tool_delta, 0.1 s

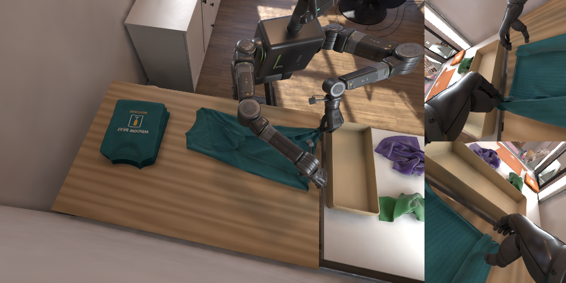R 440 998 256, -7 100 4, 97 8 -23, 59, tips 15 10 124, 21 84 125, 4 84 125, -12 85 121, -27 87 110. L 525 951 478, 0 100 0, -33 0 94, 0, tips 15 -43 124, 22 -53 126, 2 -47 125, -13 -47 121, -27 -49 109. Base. Camera 1070, -1 92 40, 100 1 0

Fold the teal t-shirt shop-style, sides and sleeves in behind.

R513490497499502502501t500500500i500500500m500500500r500500500l500500500 L497507502500500506500t505464479i496525488m502508496r500500500l500500500 B500500500
